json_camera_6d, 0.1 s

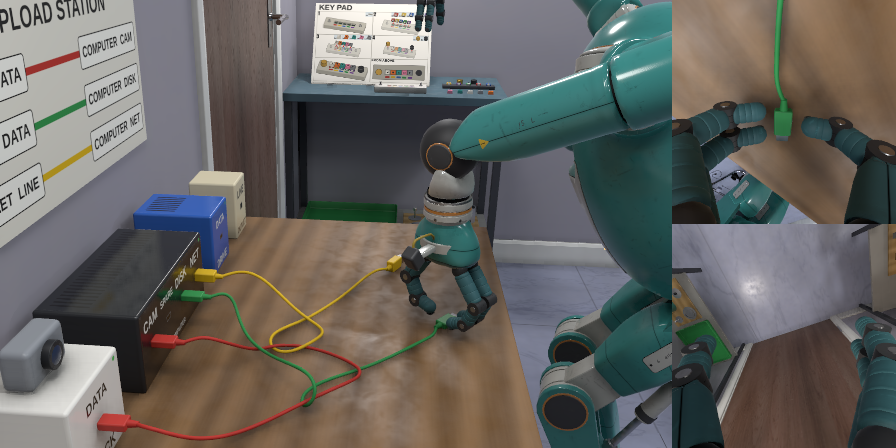R 227 -477 1635, -1 93 38, -39 35 -85, 126, tips 0 -75 146, 12 74 147, -12 74 147. L 143 126 920, 3 92 39, -70 -26 67, 29, tips 0 24 130, 12 -23 131, -12 -23 131. Base. Camera 474, 1 -93 -38
{"right": {"position": [0.227, -0.477, 1.635], "rotation": [0.920, 0.153, -0.361, -0.392, 0.346, -0.852], "gripper": 0.126, "thumb": [0.000, -0.075, 0.146], "index": [0.012, 0.074, 0.147], "middle": [-0.012, 0.074, 0.147]}, "left": {"position": [0.143, 0.126, 0.920], "rotation": [-0.715, 0.291, -0.635, -0.698, -0.265, 0.665], "gripper": 0.029, "thumb": [0.000, 0.024, 0.130], "index": [0.012, -0.023, 0.131], "middle": [-0.012, -0.023, 0.131]}, "base": [0.000, 0.000, 0.000]}

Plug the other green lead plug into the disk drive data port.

{"right": {"position": [0.227, -0.478, 1.635], "rotation": [0.920, 0.153, -0.361, -0.393, 0.345, -0.853], "gripper": 0.126, "thumb": [0.000, -0.075, 0.146], "index": [0.012, 0.074, 0.147], "middle": [-0.012, 0.074, 0.147]}, "left": {"position": [0.142, 0.127, 0.920], "rotation": [-0.715, 0.290, -0.637, -0.699, -0.265, 0.664], "gripper": 0.029, "thumb": [0.000, 0.024, 0.130], "index": [0.012, -0.023, 0.131], "middle": [-0.012, -0.023, 0.131]}, "base": [0.000, 0.000, 0.000]}
